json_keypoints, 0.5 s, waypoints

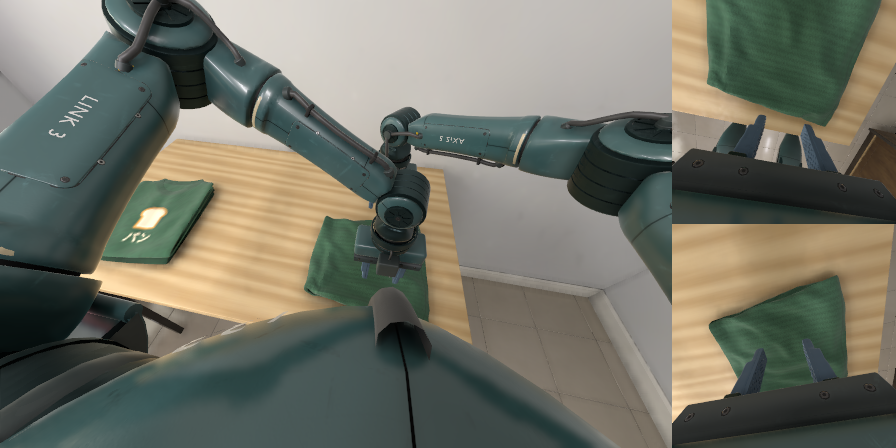R 540 -19 158, 0 0 -100, 1 -100 0, 51. L 332 -28 166, 1 -1 -100, 2 -100 1, 50. Base. Head 12 50. Camera 105 15 578, 63 13 -77, 21 -98 0
{"right": {"points": [540.5, -19.2, 278.2, 539.6, 16.6, 158.3, 540.6, -54.4, 158.1]}, "left": {"points": [331.4, -27.0, 286.2, 332.9, -63.0, 166.5, 331.8, 6.9, 165.9]}, "base": [0.0, 0.0, 0.000], "head": [0.210, 0.872]}

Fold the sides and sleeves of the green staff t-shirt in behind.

{"right": {"points": [540.3, -18.0, 278.8, 539.4, 17.7, 158.8, 540.4, -53.3, 158.7]}, "left": {"points": [331.1, -26.1, 286.4, 332.6, -62.3, 166.7, 331.5, 7.5, 166.0]}, "base": [-2.4, -19.6, 0.000], "head": [0.208, 0.869]}
